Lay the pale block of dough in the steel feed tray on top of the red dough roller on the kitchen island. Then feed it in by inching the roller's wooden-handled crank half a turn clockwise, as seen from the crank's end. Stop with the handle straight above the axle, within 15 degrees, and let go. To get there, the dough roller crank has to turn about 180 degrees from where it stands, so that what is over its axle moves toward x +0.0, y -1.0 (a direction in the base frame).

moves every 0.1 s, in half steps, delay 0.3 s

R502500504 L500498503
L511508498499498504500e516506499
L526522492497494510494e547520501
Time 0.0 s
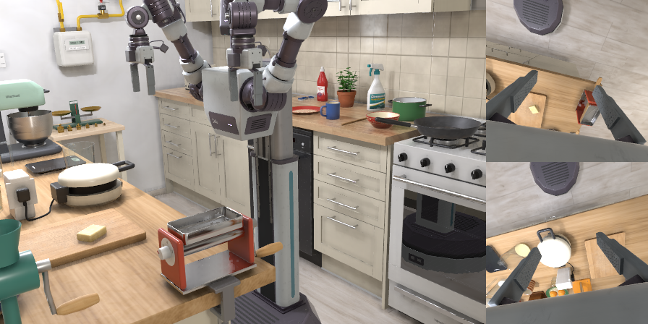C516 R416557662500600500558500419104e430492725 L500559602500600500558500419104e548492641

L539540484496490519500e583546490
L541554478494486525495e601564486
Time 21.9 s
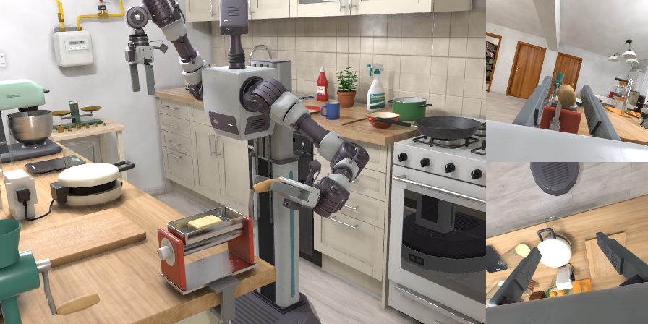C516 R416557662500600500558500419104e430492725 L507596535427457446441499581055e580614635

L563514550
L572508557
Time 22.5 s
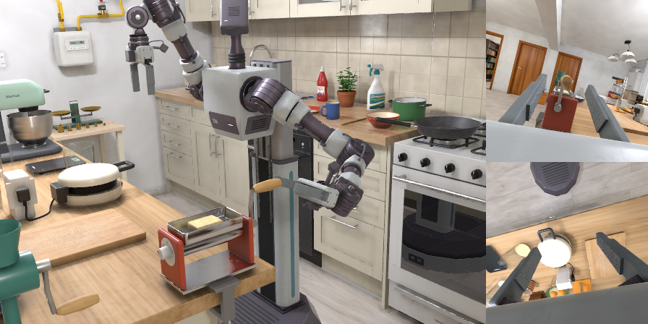C516 R416557662500600500558500419104e430492725 L524600547427458446441498581070e589614650

L523494520
L508496509
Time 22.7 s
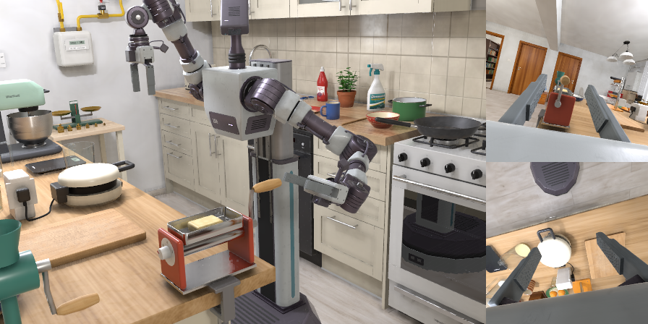C516 R416557662500600500558500419104e430492724 L530600551427458446441498581070e592612655

hold
hold
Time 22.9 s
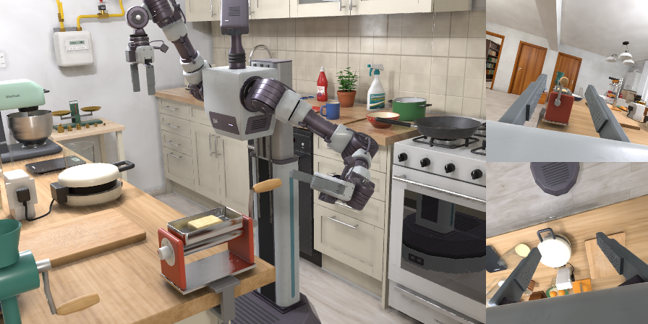C516 R416557662500600500558500419104e430492724 L533599553427458446441498581070e593612657

hold
hold
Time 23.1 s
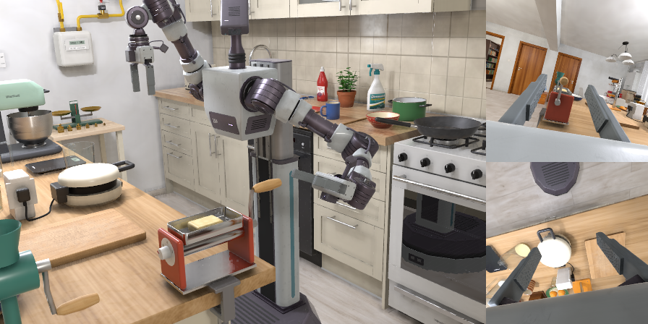C516 R416557662500600500558500419104e430492724 L533599553427458446441498581070e593612658

hold
hold
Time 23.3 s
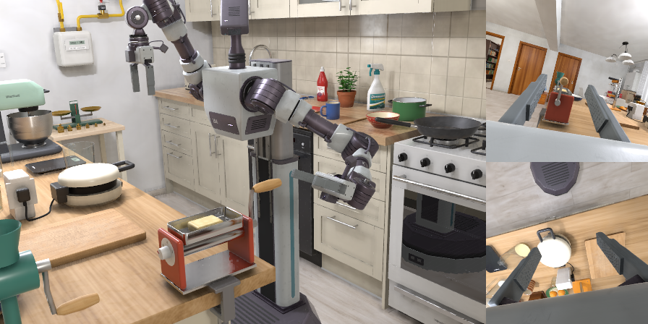C516 R416557662500600500558500419104e430492724 L533599553427458446441498581070e593612657

hold
hold
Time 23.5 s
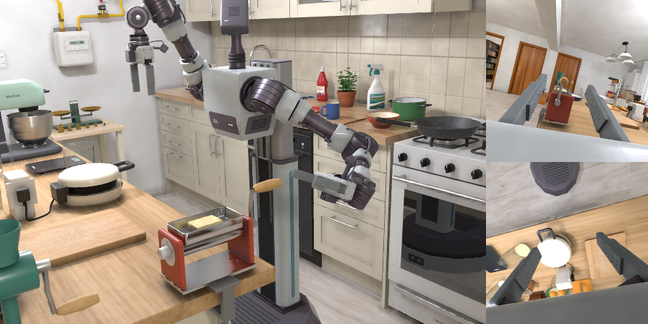C516 R416557662500600500558500419104e430492724 L533599553427458446441498581070e593612657

hold
hold
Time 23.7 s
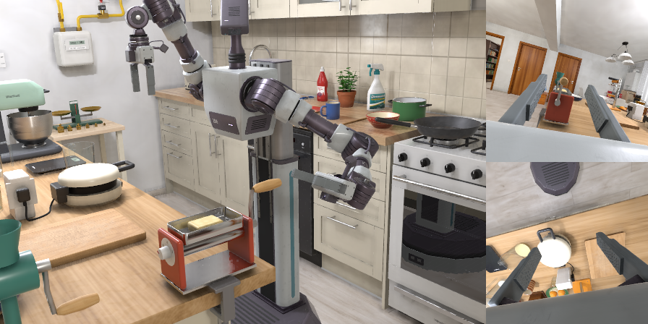C516 R416557662500600500558500419104e430492724 L533599553427458446441498581070e593612657

hold
hold
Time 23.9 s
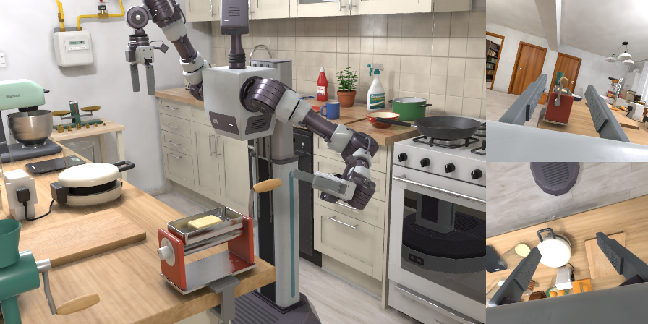C516 R416557662500600500558500419104e430492724 L533599553427458446441498581070e593612657

done
